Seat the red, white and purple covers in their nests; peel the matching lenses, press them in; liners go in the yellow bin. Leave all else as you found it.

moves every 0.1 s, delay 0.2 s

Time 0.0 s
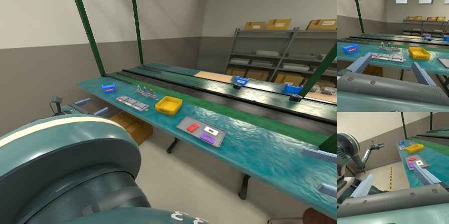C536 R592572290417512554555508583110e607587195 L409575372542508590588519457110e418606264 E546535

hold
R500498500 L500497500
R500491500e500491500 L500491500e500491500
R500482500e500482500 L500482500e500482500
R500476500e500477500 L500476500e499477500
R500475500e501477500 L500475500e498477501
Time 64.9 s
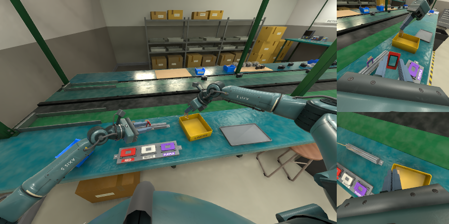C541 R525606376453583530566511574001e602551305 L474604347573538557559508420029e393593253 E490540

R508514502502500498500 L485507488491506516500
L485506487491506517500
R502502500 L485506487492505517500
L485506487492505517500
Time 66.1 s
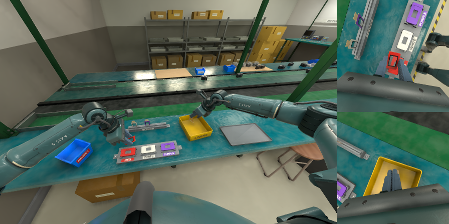C541 R534617379459584535565500576001e604553303 L454612329528595516527508404029e388575267 E490540

L491523493494505514500
L494518495496503510500
L496511498497502506500
L499505499498501503500
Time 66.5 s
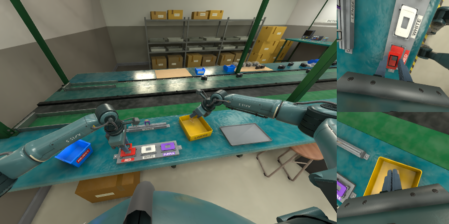C541 R534617379459584535565500576001e604553303 L449621326506600503518502402029e391574272 E490540

hold
hold
hold
hold
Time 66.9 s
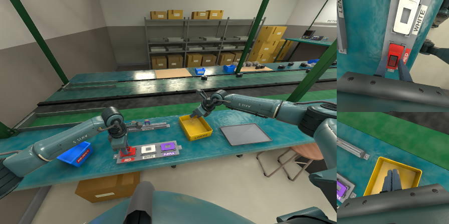C541 R534617379459584535565500576001e604553303 L448624325500600500516500401029e393574274 E490540

R500500500500500500529 L502503500
L504505499
L504506499500501500500
L503505499
L502505499
L501504500
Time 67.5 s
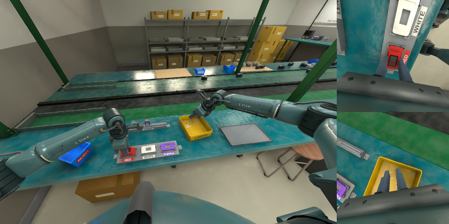C541 R534617379459584535565500576022e604553303 L449626325500600500516500401029e394575274 E490540

hold
hold
hold
hold
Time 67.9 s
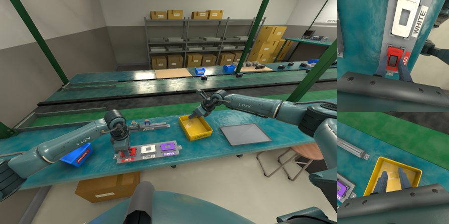C541 R534617379459584535565500576030e604553303 L450627324500600500515500401029e394576274 E490540

hold
L500500500500500500510
hold
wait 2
L500498500
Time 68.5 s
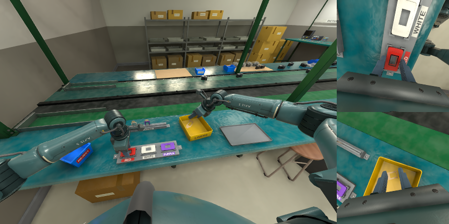C541 R534617379459584535565500576030e604553303 L450627324500600500515500401039e394576274 E490540

L500496500500500500495
L500495500
hold
L500500500500500500497
hold
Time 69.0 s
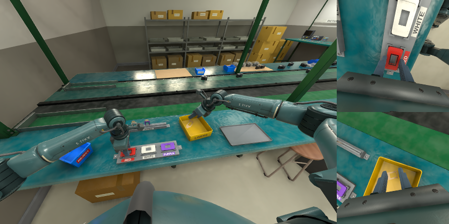C541 R534617379459584535565500576030e604553303 L450626324500600500515500401034e394575274 E490540

hold
hold
hold
L500500500500500500469
hold
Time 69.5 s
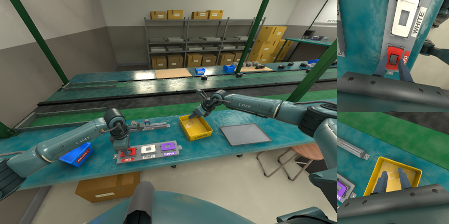C541 R534617379459584535565500576030e604553303 L450626324500600500515500401031e394575274 E490540

hold
hold
hold
hold
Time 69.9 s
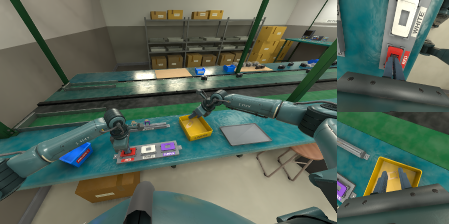C541 R534617379459584535565500576030e604553303 L450626324500600500515500401000e394575274 E490540

L500502500
L500505500
L500506500
hold
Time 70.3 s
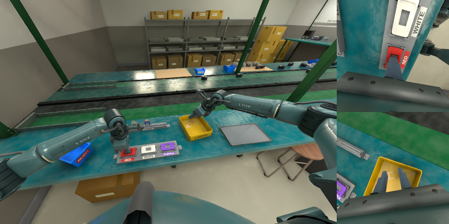C541 R534617379459584535565500576030e604553303 L450627325500600500515500401000e394575274 E490540

hold
L500502501
L500502502
hold
L500501500
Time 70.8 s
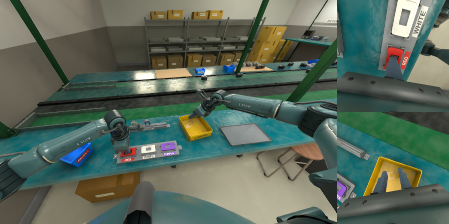C541 R534617379459584535565500576030e604553303 L450628325500600500515500401000e394576274 E490540

L500501499
L500501498
hold
hold
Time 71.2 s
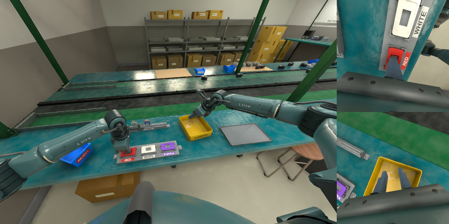C541 R534617379459584535565500576030e604553303 L450628325500600500515500401000e394576274 E490540

hold
L500505499
L500508499
L500512499
L500515499
hold
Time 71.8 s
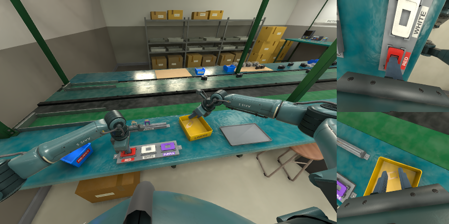C541 R534617379459584535565500576030e604553303 L450628325500600501515501401000e394576274 E490540

hold
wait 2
L500510499
L500504499
L500498499
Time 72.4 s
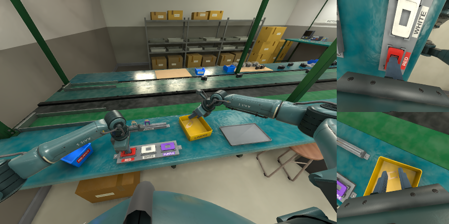C541 R534617379459584535565500576030e604554304 L450628325500600501515501401000e394576274 E490540

L500493499
L500493500
hold
hold
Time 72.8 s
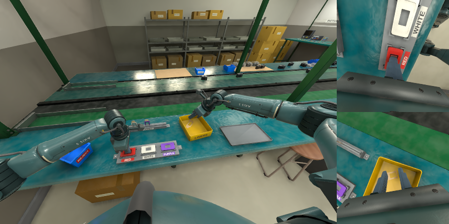C541 R534617379459584535565500576030e604553303 L450627324500600500515500401000e394575274 E490540

L501489500502499496500
L502479501504497493500
L501473501506496489500
R499499500500499500500 L502471501507495485500
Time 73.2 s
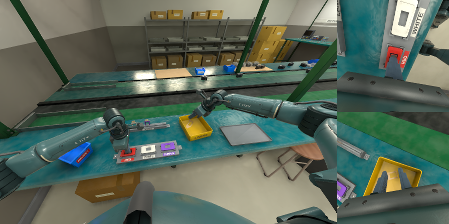C541 R534617379459584535565500576030e604553303 L450625324501600500515500401000e393575273 E490540

R497490499501496500500 L502478501508495483500
R491481498502493500500 L502486501508495483500
R474481496503489500500 L501492501508495484500
R456485493503486500500 L501493501508495484500
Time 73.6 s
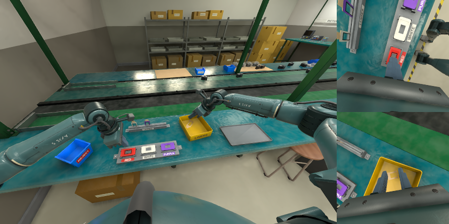C541 R534615378458584535563500577030e604553303 L451613325522597512524507403000e386573266 E490540

R447489491503486500500 L500494501508494484500
R445492490503487500500 L501493500508494483500
R444494490503487500500 L501493500508495483500
R445495490503486501500e467500518 L500493501508495484500
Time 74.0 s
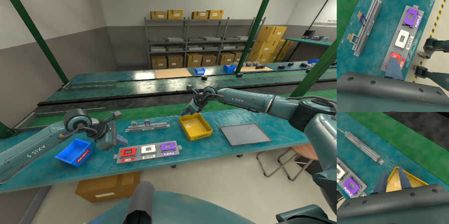C541 R518608376452582530548497587030e598552308 L451609325542587526534512407000e379574255 E490540

R445496490503485501500 L500493501508495484500
R445498490503485501500 L500492500508495483500
R445502489503485500500 L499492500508495483500
R445503489503484500500 L499492501508495484500
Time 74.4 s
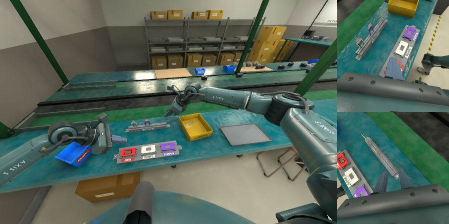C541 R493606371446581523529493595030e584553315 L451606326559570540544513411000e375575243 E490540

R445503490503484501500 L500492501508495484500
R446503490504484501500 L500491500508495483500
R449503490504485501500 L499491500508495483500
R455502491503487501500 L498491500508494484500
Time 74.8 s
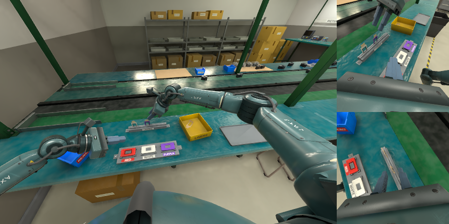C541 R469607367441580512506489599030e565556320 L451602326570549552554511417000e373576233 E490540

R468502494502491500500 L499491500508494484500e513525478
R480501496501495500500 L499491500509495484500e521533478
R491500499501498500500 L499492501508495485500e525534480
L498492501507496486500e526531483
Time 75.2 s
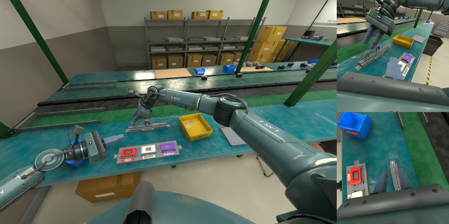C541 R450608363439579504486485598030e547558320 L450598326574524563563506423000e376582224 E490540

L499494500505497490500e522523487
L499496500503498494500
hold
hold
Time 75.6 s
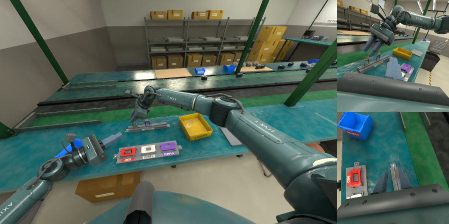C541 R448608362439579503484484597030e544558319 L449595326572502569569501428000e386594217 E490540

hold
R500506501500500500483 L500500500500500500537
R500511502
R500512502
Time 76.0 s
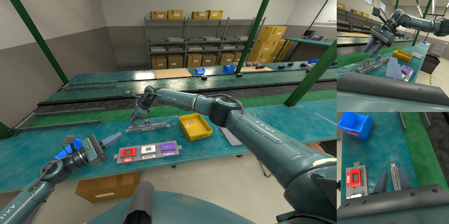C541 R448609362439579503485484597030e544558319 L448595326572500570570500428000e388596216 E490540

R500510502
R500507501
hold
R500500500
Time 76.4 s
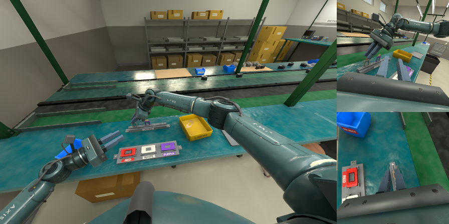C541 R448613363439579503485484597013e543560319 L448595326572500570570500428028e388596216 E490540

hold
R500500500500500500495
hold
hold
R500500500500500500497
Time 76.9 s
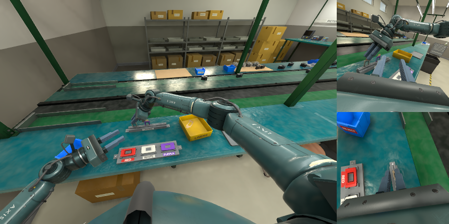C541 R448614363439579503485484597012e542561319 L448595326572500570570500428037e388596216 E490540

hold
R500500500500500500497
hold
hold
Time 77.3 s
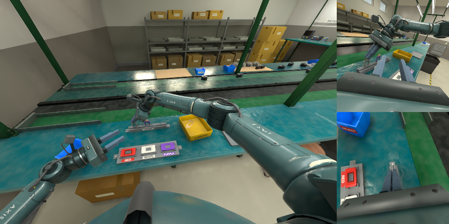C541 R448614363439579503485484597002e542561319 L448595326572500570570500428037e388596216 E490540

R500498499500500500504
R500492499
R501484498500501500500
R504474498499506501500
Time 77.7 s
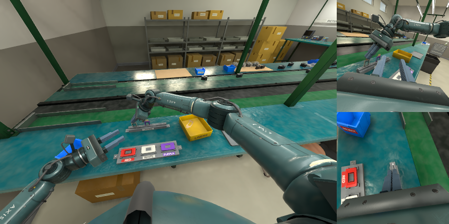C541 R448613363439579503485484597001e543561319 L448595326572500570570500428037e388596216 E490540

R508468498498511501500
R511465498497515501500
R513467498497517501500
R517476497497518501500
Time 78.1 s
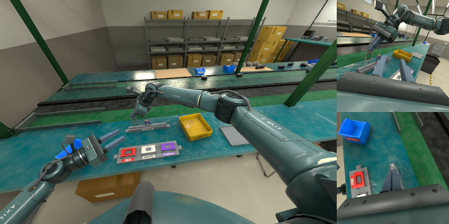C541 R450601362439579509496486599001e548555321 L448595326572500570570500428037e388596216 E490540

R521486496496519501500
R524494495496519501500e527486499
R525498494497518501500
R526498494497518501500
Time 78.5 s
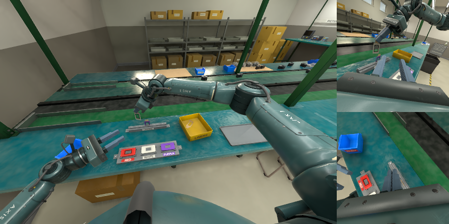C541 R457593361441578520520490597001e559547322 L448595326572500570570500428037e388596216 E490540

R526498495496519501500 L502500501
R526499495496519501500 L508501506
R525499494496518501500 L517502513
R523499495497516501500 L527504523
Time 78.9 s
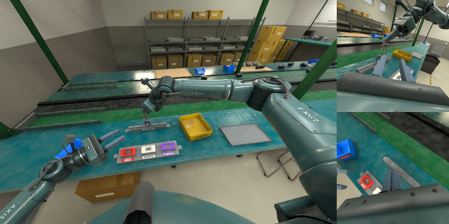C541 R470591359448579534549495587001e569543321 L449595327572500570570500428037e388596216 E490540

R519499496498513501500 L536505531
R514500497498510500500 L539505534
R510500497498507500500 L539505533
R507500498499505500500 L537505531
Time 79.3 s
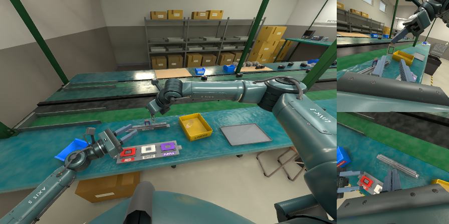C541 R479591356455579541567499574001e576542319 L462596338572500569569500428037e391599228 E490540

R506500499499503500500 L533505527
L523504519
L514503512
L506501506501500500500
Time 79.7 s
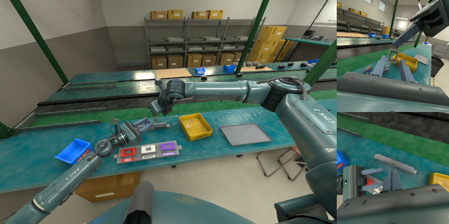C541 R482591356458580543572500570001e578542318 L477598350572500569569500428037e399601246 E490540

hold
hold
L500500499
hold
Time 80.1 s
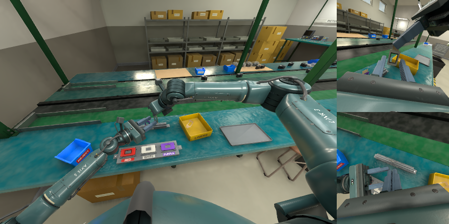C541 R482591356458580543571500570001e579542318 L479599352572499569569500428037e402602249 E490540

hold
hold
hold
hold
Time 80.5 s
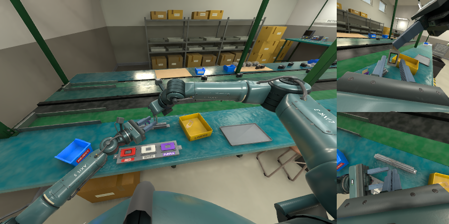C541 R482591356458580543571500570001e578542318 L479599352572499570570500428037e402602249 E490540

hold
L504500503499499500500
L507500506
L507500507499499500500
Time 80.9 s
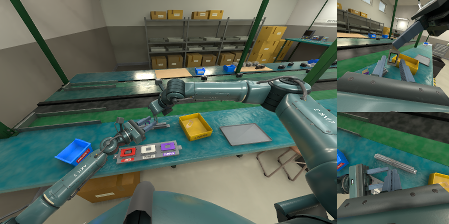C541 R482591356458580543571500570001e578542318 L480599352572499570570500428037e402602249 E490540

L506500505
L503500503
hold
hold
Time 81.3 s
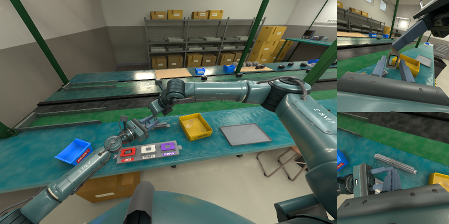C541 R482591356458580543571500570001e578542318 L482599355571500570570499429037e402600253 E490540

hold
hold
hold
hold
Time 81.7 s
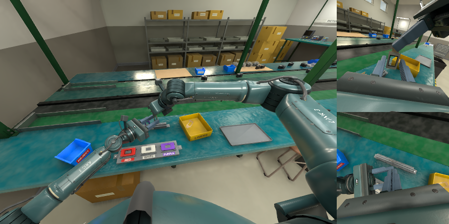C541 R482591356458580543571500570001e578542318 L483599355571500570570499429037e402600254 E490540

hold
L500500500500500500495
hold
hold
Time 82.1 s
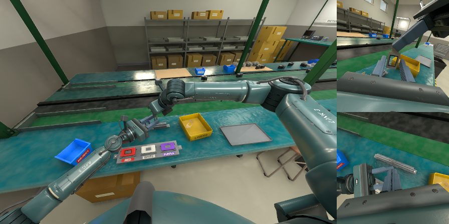C541 R482591356458580543571500570001e578542318 L483599355571500570570499429037e402600253 E490540

L500500500500500500495
hold
L500500500500500500495
hold
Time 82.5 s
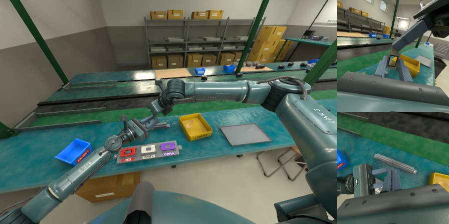C541 R482591356458580543571500570001e578542318 L483599355571500570570499429030e402600253 E490540

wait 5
R501500500498501503500
R502500501495501505500
R503501503493500508500
R504501504492500509500
R504501504491500510500
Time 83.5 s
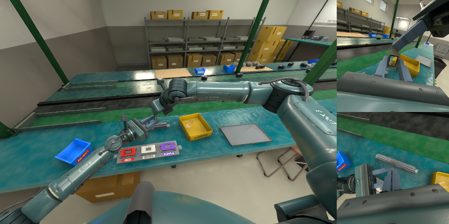C541 R482591356454580539572507569001e580543318 L483598355571500570570499429029e402600253 E490540

R504502504491500510500
R504503504491500509500
R505503504491500509500
R505505505492500509500
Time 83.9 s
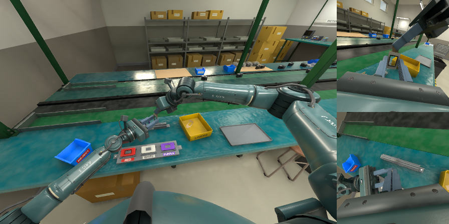C541 R484591358443577529569527567001e585547316 L483599355571500570570499429029e402600253 E490540

R507508507493500507500e506508496
R510511510495500505500e504507497
R513514512497500503500
R514516514
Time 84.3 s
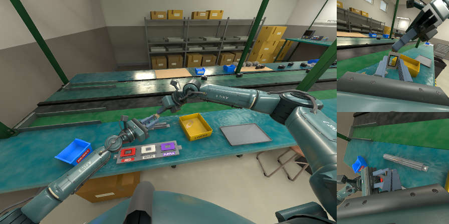C541 R487594360434573520565542563001e588551314 L483599355571500570570499429029e402600253 E490540

R514516514
R512514512
R509510509
R505505505
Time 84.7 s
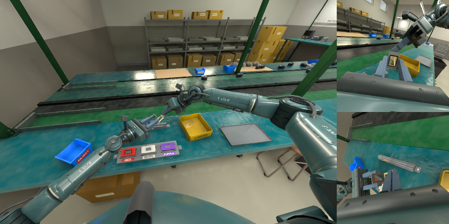C541 R493601366433572519565544562001e590555312 L483599355571500570570499429029e402601253 E490540

hold
hold
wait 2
R509500500502499498500 L501501498498501503500
R518500500504498496500 L500503496497502506500
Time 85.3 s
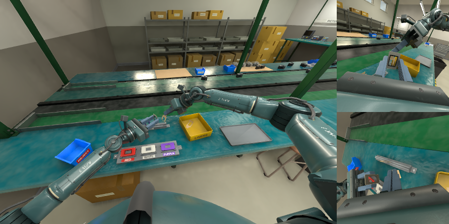C541 R495603368433572519565544562001e590556312 L483599355571500570570499429029e402601253 E490540

R524500500504498494500 L498504495496503508500
R525500500505498493500 L499505493496504508500
R527500501505499493500 L499504494496503509500
R530500501505498493500 L499505494495503510500
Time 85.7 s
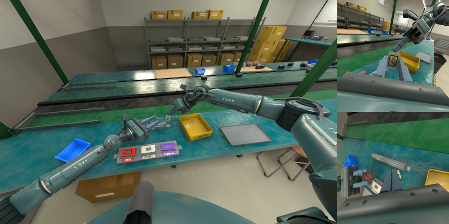C541 R501603368436574521565538566001e594555310 L483600353573508568568501427029e394591259 E490540

R539500501507497490500 L499507493493504512500
R546503501509497488500 L498508491492505515500
R546512501509497488500 L497507489492505517500
R541521501508497490500 L497508489492505517500
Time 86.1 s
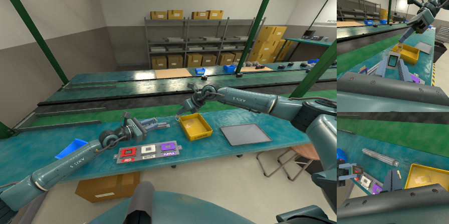C541 R515603368445580526567523571001e602552305 L482602350574525563563506423029e392588259 E490540

R531528501506497492500e511502489 L497508489492506516500
R521528501504498495500e506504493 L497508489492506516500
R512521501503499497500e502505497 L497508489492506517500
R507513500502500498500e501501499 L497508489491505517500
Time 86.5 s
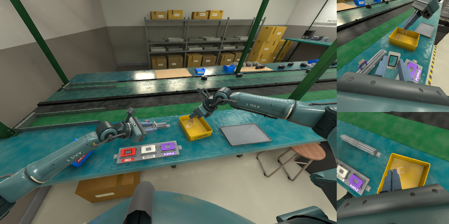C541 R532611369456583533566504575001e609551299 L481606346570549552555511417029e391583263 E490540

R503505500 L496507489491505516500
L496507489492506516500
R500500500 L496507489492506516500
L496507488492505516500
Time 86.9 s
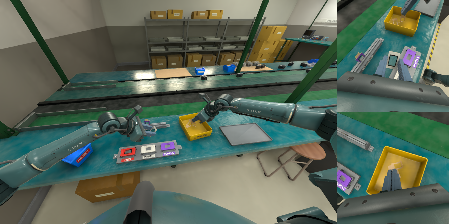C541 R536617369459584536565500576001e610552298 L480609341558571539544512411029e391577270 E490540

L496506488492505517500
L495506489492506517500
L495506489492506516500
L495507489492505516500
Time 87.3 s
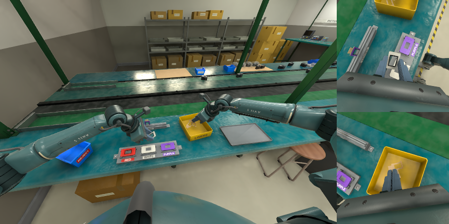C541 R536617369459584536565500576001e610552298 L478612335542587525533511406029e395572277 E490540

L495512490492505517500
L495518492492505516500
L495523493492505515500
L496522495493505513500
